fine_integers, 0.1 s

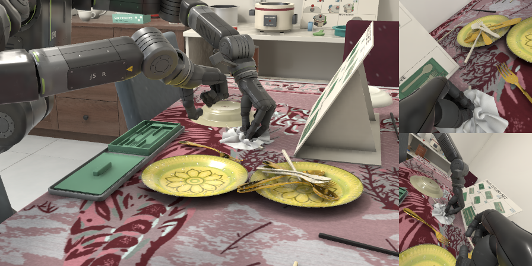R 459 -255 888, 21 27 -94, 57 74 34, 8, tips 18 31 107, 18 64 108, 6 43 74, -10 40 66, -21 39 60. L 562 -53 771, -20 -10 -97, -77 63 10, 0, tips 15 -41 125, 24 -50 126, 3 -46 125, -10 -43 56, -22 -42 51. Base. Camera 479 -1302 1197, -3 95 -32, 100 3 -1
45895,-25477,88806,9644,28247,4971,782,1756,3073,10670,1763,6378,10768,642,4331,7396,-992,4039,6598,-2116,3896,5958,56207,-5257,77103,12626,-26270,-39,0,1472,-4095,12497,2439,-5003,12565,313,-4586,12480,-1040,-4259,5613,-2191,-4203,5092,0,0,0

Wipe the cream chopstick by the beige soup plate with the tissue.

45915,-25501,88794,9645,28251,4971,757,1740,3087,10713,1769,6339,10770,620,4340,7388,-999,3982,6570,-2130,3938,5920,56935,-6964,76928,12618,-26263,-28,0,1724,-6029,11750,2118,-4121,12222,481,-3919,12100,-1011,-4216,5616,-2140,-4170,5036,-1,-8,1
